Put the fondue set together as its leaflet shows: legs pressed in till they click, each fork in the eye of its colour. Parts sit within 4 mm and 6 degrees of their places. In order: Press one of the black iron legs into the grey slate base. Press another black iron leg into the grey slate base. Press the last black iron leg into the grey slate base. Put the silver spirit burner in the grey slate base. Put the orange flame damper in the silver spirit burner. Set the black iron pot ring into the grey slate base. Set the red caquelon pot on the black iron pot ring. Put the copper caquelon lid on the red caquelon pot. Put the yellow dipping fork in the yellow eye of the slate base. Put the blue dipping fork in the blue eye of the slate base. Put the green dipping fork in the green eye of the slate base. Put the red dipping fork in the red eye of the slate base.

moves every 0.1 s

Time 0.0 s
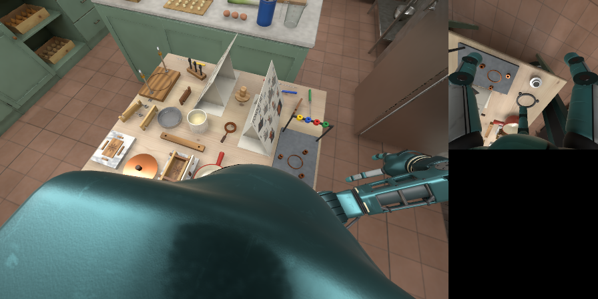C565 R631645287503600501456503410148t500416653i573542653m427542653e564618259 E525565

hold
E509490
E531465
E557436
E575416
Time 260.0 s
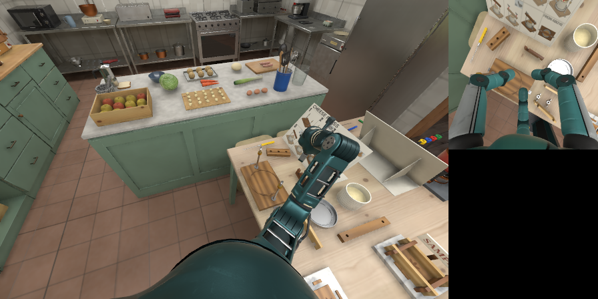C549 R583627357526589536530528409035t500474653i522513652m478513652e540627282 E509549

B575501496
B574501496
B572501497
B570501497
B566501497
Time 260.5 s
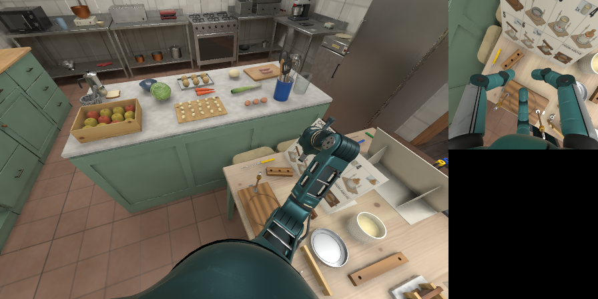C549 R583627357526589536530528409035t500474653i522513652m478513652e540627282 E509549

B562500497
B558500496
B553500498
B548500499
B542500499
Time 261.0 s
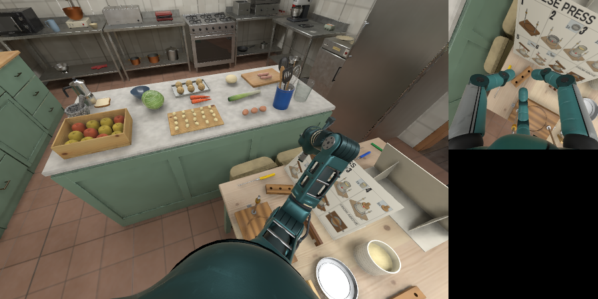C549 R583628357526589536530528409035t500474653i522513652m478513652e540627283 E509549

B536500499
B530501500
B523501500
B517500499
B510500498
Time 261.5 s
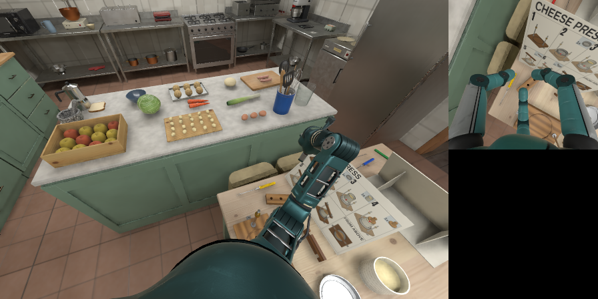C549 R583627357526589536530528409035t500474653i522513652m478513652e540627284 E509549

hold
hold
hold
hold
hold
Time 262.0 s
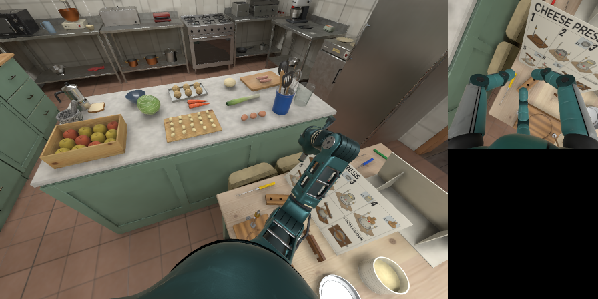C549 R583627357527589536530528409035t500474653i522513652m478513652e541627286 E509549

hold
hold
hold
hold
B502500497
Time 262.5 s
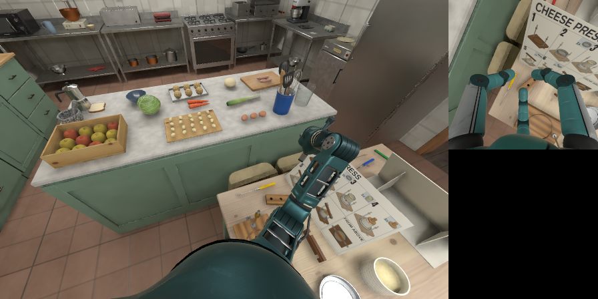C549 R583627357526589536530528409035t500474653i522513652m478513652e541627286 E509549

B508500484
B517499467
R502501502 B522499455
B521499458
B514500473
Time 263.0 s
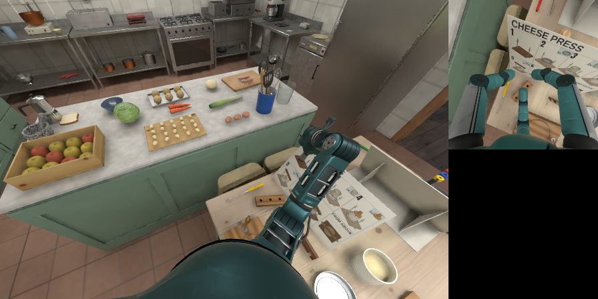C549 R583628356526590536530528409035t500474653i522513652m478513652e539626284 E509549

B505500485
R497497495 B500500481
B499500464
R500499498 B500500450
B500500448
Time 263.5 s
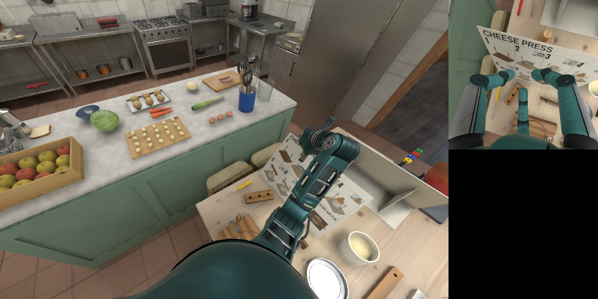C549 R583627357527589536530528409035t500474653i522513652m478513652e540627287 E509549

B500500456
B500500472
hold
R496498499
hold
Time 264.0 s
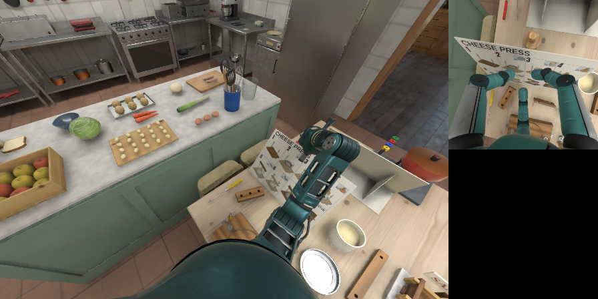C549 R583627357526589536530528409035t500474653i522513652m478513652e541627286 E509549

hold
hold
hold
hold
hold
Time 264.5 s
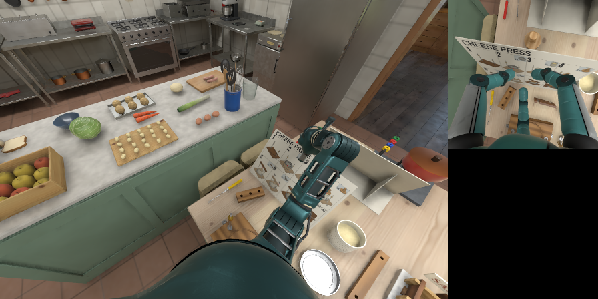C549 R583627357526589536530528409035t500474653i522513652m478513652e540627286 E509549

hold
hold
R488510503
R474521505499498501500
R463528506499496502500
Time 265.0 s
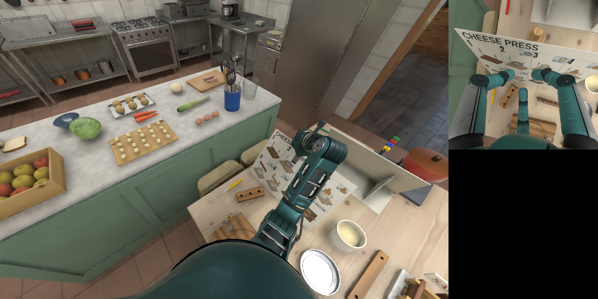C549 R576633358525590536531528409035t500474653i522513652m478513652e536630285 E509549

R458531508499494502500
R457533508500493502500
R458533508501492501500
R458533508501491501500
R458533508501491500500
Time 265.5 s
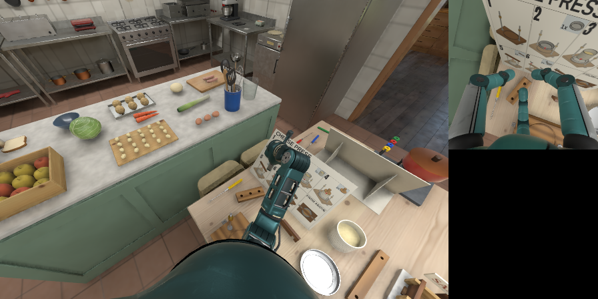C549 R553650363518590539543529414035t500474653i522513652m478513652e523639279 E509549

R458533507500491501500
R458533507498491501500
R459532508494491502500
R462530509489492504500
R468525509485494505500
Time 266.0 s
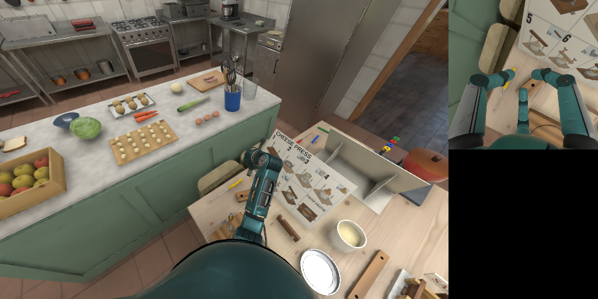C549 R532667367509595531555521419035t500474653i522513652m478513652e514642277 E509549

R472522508483495505500
R476523506483496504500
R479527505483496504500
R485532504486498503500
R491536503490499502500
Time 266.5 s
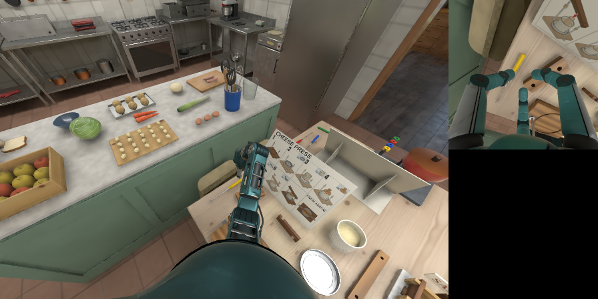C549 R522680369501600504559503419035t500474653i522513652m478513652e514635290 E509549

R495531501
R499521500499500501500
R500512499
R501507499
R500503500
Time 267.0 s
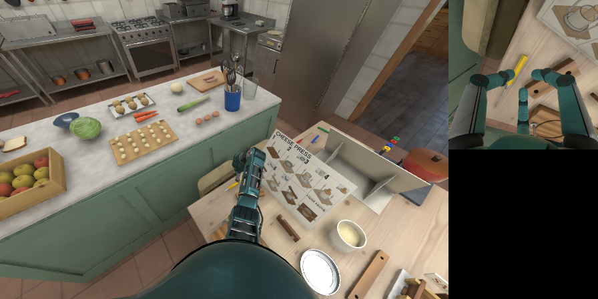C549 R521691369500600500559500419035t500474653i522513652m478513652e513634292 E509549

hold
hold
hold
hold
R499515500
R498529500
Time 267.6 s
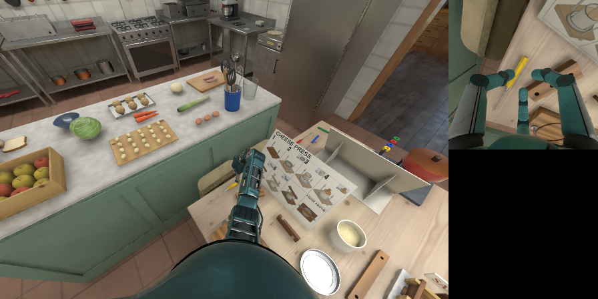C549 R520695369500600500559500419035t500474653i522513652m478513652e513634292 E509549

R498533500
R499528501
R500523501
R500519500
R500511500
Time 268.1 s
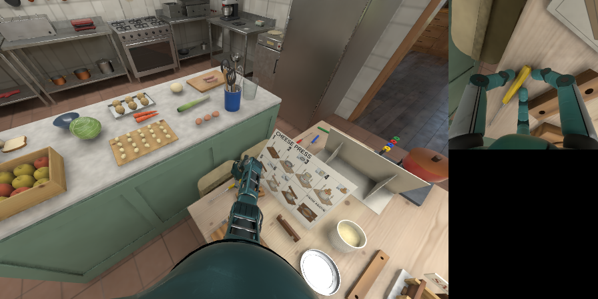C549 R520708369500600500559500419035t500474652i522513652m478513652e514632294 E509549

R500504500500499499500
Rt500499500
R500501500500500500500t500502500i498499500m502499500
Rt500508500i493496500m507496500
Rt500503500i498499500m502499500
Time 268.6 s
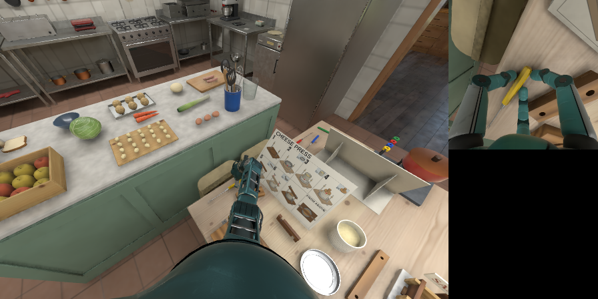C549 R520708370500600500559500419026t500479652i519511652m481511652e514632294 E509549

Rt500510496i487493494m513493494
Rt500519491i476486486m524486486
Rt500524487i471483480m529483481
Rt500525486i479488486m521488486
Rt500525486i481489486m519489486
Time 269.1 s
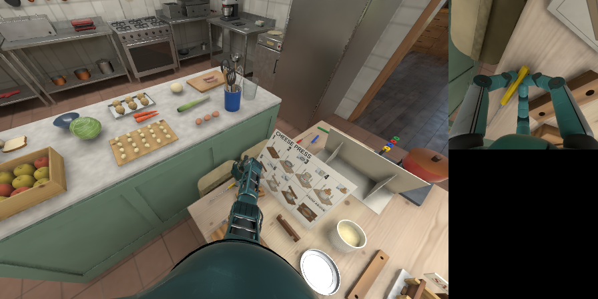C549 R520708370500600500559500419008t500479652i507504647m493504647e514632294 E509549

hold
hold
R500491500
R500479500
R500465500500500499500
R500456499501499498500
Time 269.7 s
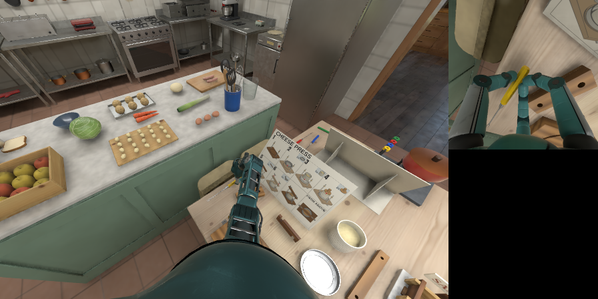C549 R520700369500600500559500419008t500479652i507504647m493504647e513634292 E509549

R501448499503498496500
R502444499504497495500
R503442499506495492500
R504443498508493489500
R505446497510492488500
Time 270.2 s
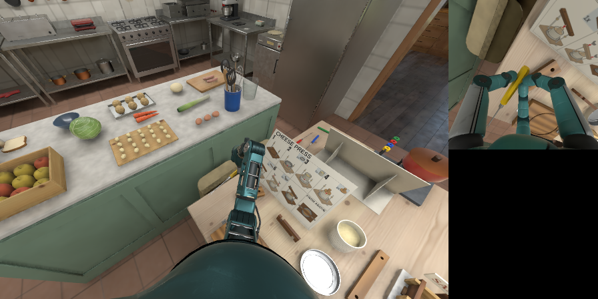C549 R521671369512599511565500424007t500479652i507504647m493504647e511636289 E509549

R507449496511492487500
R508451496512492487500
R509453496513492488500
R512454496513492488500
R514455495513492488500
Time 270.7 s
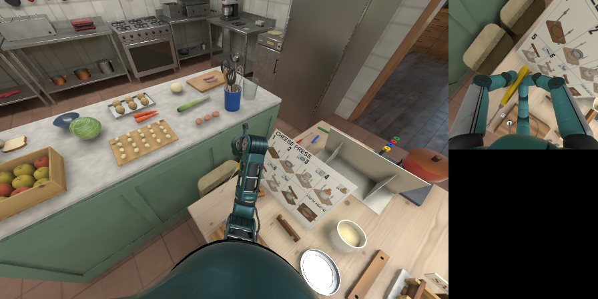C549 R527645367531588536576501435007t500479652i507504647m493504647e511638287 E509549

R516455495514492489500
R517457494514492489500
R520458493514492490500
R522459492515492490500
R525460492515492490500
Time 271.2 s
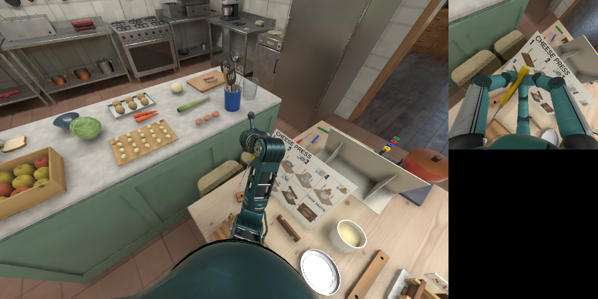C549 R537621365539568563585501447007t500479652i506504647m493504647e516637285 E509549

R527463492515492491500
R531465491516491492500
R533468490516491492500
R536470489517492493500
R539473489517492493500
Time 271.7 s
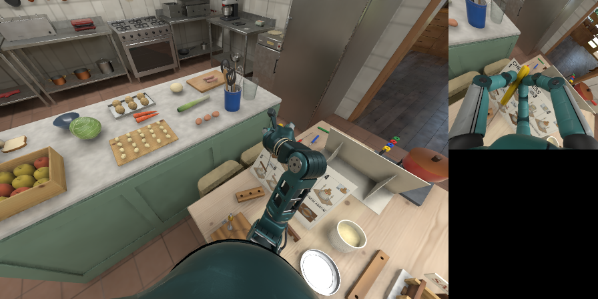C549 R553602360535540584592500461007t500479652i506504647m493504647e529637279 E509549

R542477489517492494500
R545478488517492494500
R549481486516493495500
R553485485514494496500
R555489485511495497500
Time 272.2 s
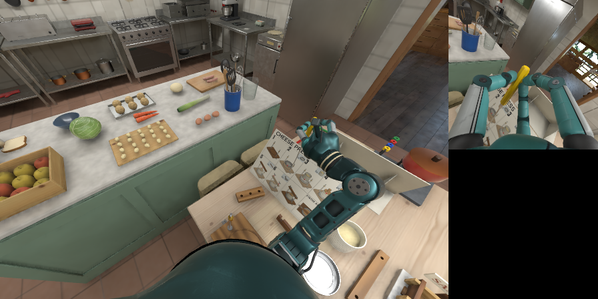C549 R577591353525511596597501474007t500479652i506504647m493504647e543634270 E509549

R553492485508496498500
R546495487505498499500
R536497490
R520499495
R505500499500500500500
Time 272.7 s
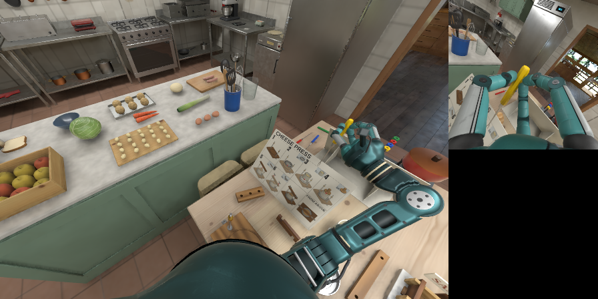C549 R598588347521502598598501478007t500479652i506504647m493504647e554626266 E509549

hold
hold
hold
hold
B499500501
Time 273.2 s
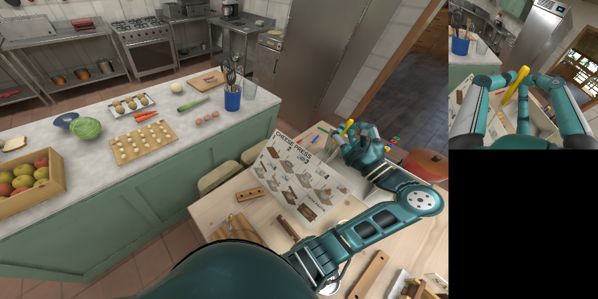C549 R598588347521502598598501478007t500479652i506504647m493504647e555626266 E509549

B496500503
B492500507
B488500511
B484500515
B480500518
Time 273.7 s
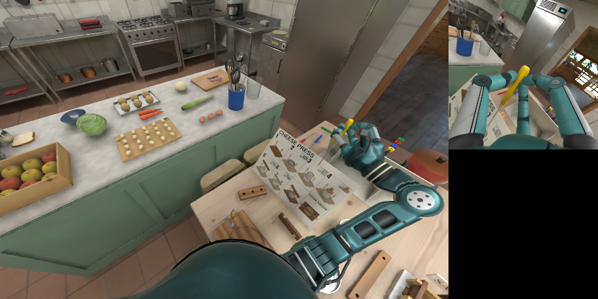C549 R598588347521502598598501478007t500479652i506504647m493504647e554626266 E509549

B476499522
B472499526
B468499528
B464499530
B460499535
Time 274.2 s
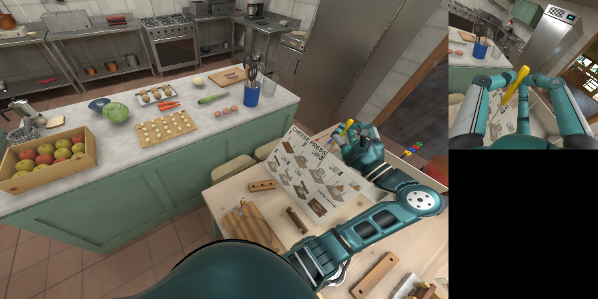C549 R598588347522502598598501478007t500479652i506504647m493504647e555626266 E509549

R499499499 B457498538
B453498541
B450498543
B447498545
B444497549
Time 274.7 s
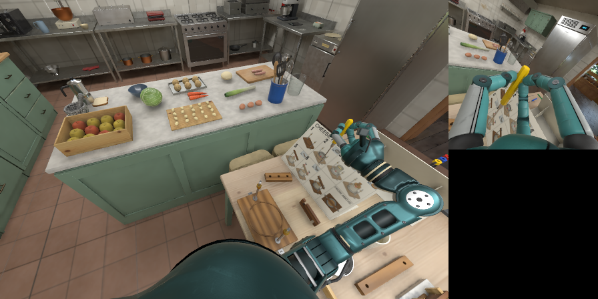C549 R598588347522502598598501478007t500479652i506504647m493504647e555626266 E509549

B441497552
B439497553
B436497555
B433496558
B432496560
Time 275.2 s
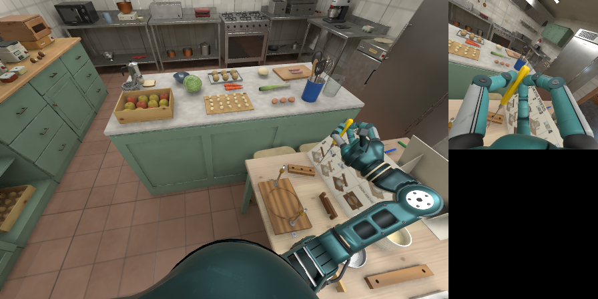C549 R598588347522502598598501478007t500479652i506504647m493504647e555626266 E509549

B430496561
B428496562
B426495564
B425495565
R500499499 B424495565
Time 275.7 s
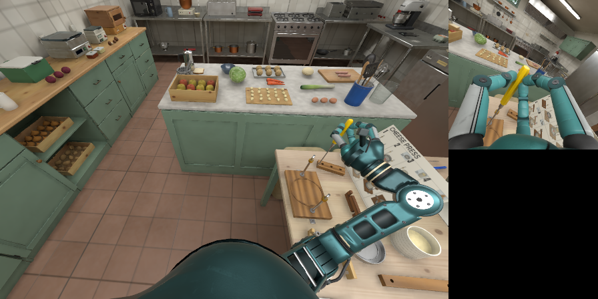C549 R598588347522502598598501478007t500479652i506504647m493504647e555627266 E509549

B423495565
B423495566
B422495567
B421495568
B422495568
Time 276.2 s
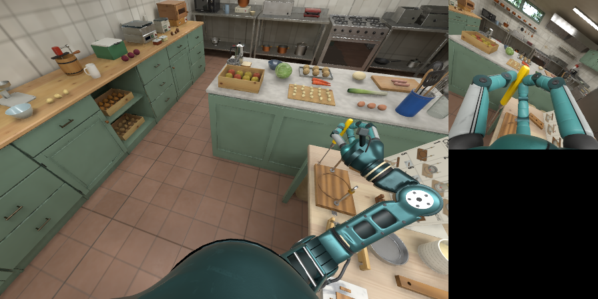C549 R598588347522502598598501478007t500479652i506504647m493504647e555626266 E509549

B423495567
B423494568
B423494567
B424495564
B425495562
